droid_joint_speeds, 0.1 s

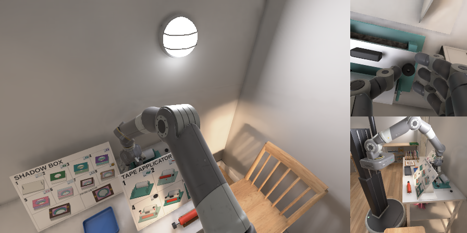R joints -22 58 21 80 -39 55 -92, 584 375 100, -1 0 -100, -61 79 0, 29, tips 0 -25 175, 30 19 176, 0 27 178, -30 19 176. Torso joints 859. Base. Camera 25 155 938, 77 -1 -64, -1 -100 0

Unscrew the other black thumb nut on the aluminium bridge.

[-0.22, -0.09, -0.37, 0.06, 0.49, -0.15, 1.83, 0.79, 0.000, 0.000, 0.000, 0.000, 0.000, 0.000, 0.000, 0.000, 0.000, 0.000, 0.000, 0.000, 0.000, 0.000, 0.000, 0.00]
